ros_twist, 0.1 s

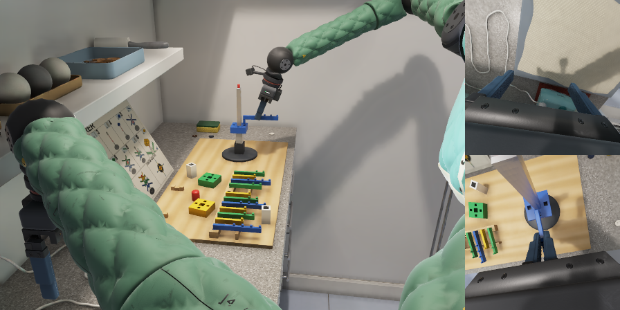R 602 -649 169, 34 -1 -94, -3 -100 0, 7. L 808 302 244, 0 0 -100, 0 100 0, 110. Base. Camera 488 787 642, 13 -91 -40, -99 -14 -2

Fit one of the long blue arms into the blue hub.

right_twist: {linear: {x: 0.005, y: 0.004, z: -0.027}, angular: {x: 0.00, y: 0.00, z: 0.00}}
right_gripper: {position: 0.000}
left_twist: {linear: {x: 0.000, y: 0.000, z: 0.000}, angular: {x: 0.00, y: 0.00, z: 0.00}}
left_gripper: {position: 0.110}
cmd_vel: {linear: {x: 0.000, y: 0.000}, angular: {z: 0.00}}
